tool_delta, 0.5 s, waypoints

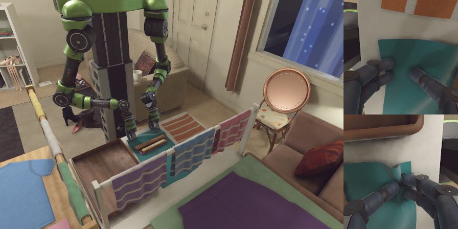R -217 988 1053, -1 100 1, -60 -1 80, 4, tips 0 -11 144, 12 11 145, -12 10 145. L -77 986 1153, -1 100 1, 60 2 -80, 23, tips 0 21 146, 12 -19 147, -12 -19 146. Base. Camera 1004, 3 59 80, 100 -5 0

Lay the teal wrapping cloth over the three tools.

R500500502500500500503t500498501i500501501m500501500 L501502500502500500517t500510500i500494500m500494500 B500500500
